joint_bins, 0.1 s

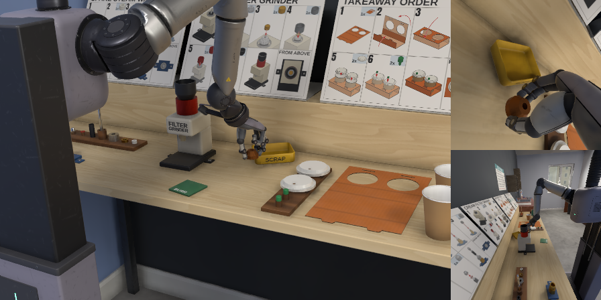R joints 122 20 4 120 26 40 -22, 453 -222 54, -1 0 -100, 92 -40 0, 29, tips 13 18 104, 20 59 105, 5 60 105, -8 35 48. Torso joints 828. Base. Camera -827 -889 603, 81 47 -35, 49 -87 -5

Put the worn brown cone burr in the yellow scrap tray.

125 124 126 111 133 113 122 45 128 128 128 128 128 128 128 128 128 128 128 128 128 128 128 128
